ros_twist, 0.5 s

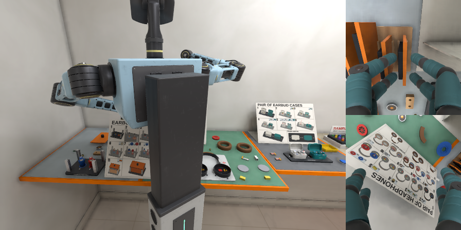R 332 -361 380, 0 0 -100, 0 100 0, 112, tips 19 -66 131, 19 66 131, -19 66 131, -19 -66 131. L 384 42 86, 0 0 -100, -82 57 0, 20, tips 19 18 131, 19 -18 131, -19 -18 131, -19 18 131. Base. Camera -513 275 590, 79 -50 -35, -53 -85 0

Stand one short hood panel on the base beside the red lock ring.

right_twist: {linear: {x: 0.000, y: 0.000, z: 0.000}, angular: {x: 0.00, y: 0.00, z: 0.00}}
right_gripper: {position: 0.112}
right_thumb: {thumb_x: 0.000, thumb_y: 0.000, thumb_z: 0.000}
right_index: {index_x: 0.000, index_y: 0.000, index_z: 0.000}
right_middle: {middle_x: 0.000, middle_y: 0.000, middle_z: 0.000}
right_ring: {ring_x: 0.000, ring_y: 0.000, ring_z: 0.000}
left_twist: {linear: {x: 0.001, y: -0.001, z: -0.009}, angular: {x: 0.00, y: 0.00, z: 0.00}}
left_gripper: {position: 0.019}
left_thumb: {thumb_x: 0.000, thumb_y: -0.006, thumb_z: 0.000}
left_index: {index_x: 0.000, index_y: 0.004, index_z: 0.000}
left_middle: {middle_x: 0.000, middle_y: 0.005, middle_z: 0.000}
left_ring: {ring_x: 0.000, ring_y: -0.006, ring_z: 0.000}
cmd_vel: {linear: {x: 0.000, y: 0.000}, angular: {z: 0.000}}
